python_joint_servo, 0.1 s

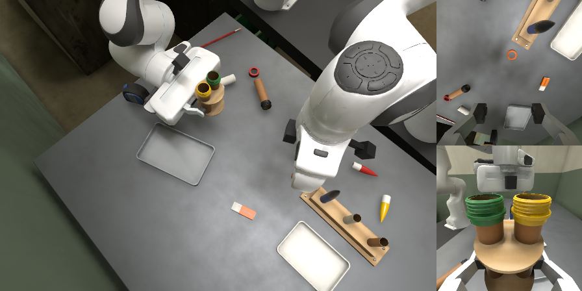R joints 5 32 7 103 84 90 45, 621 -31 1021, -27 96 0, 96 27 0, 58. L joints 1 -3 18 127 2 56 -40, 550 196 1037, 0 -1 -100, 84 54 0, 60. Camera 797 242 1591, -19 -29 -94, -77 64 -4
right.servo_j([0.093, 0.564, 0.129, 1.797, 1.473, 1.567, 0.786])
right.gripper.move(0.058)
left.servo_j([0.013, -0.055, 0.306, 2.224, 0.029, 0.970, -0.695])
left.gripper.move(0.060)

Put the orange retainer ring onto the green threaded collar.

right.gripper.move(0.054)
left.servo_j([0.003, -0.006, 0.295, 2.324, 0.001, 0.818, -0.639])
left.gripper.move(0.055)
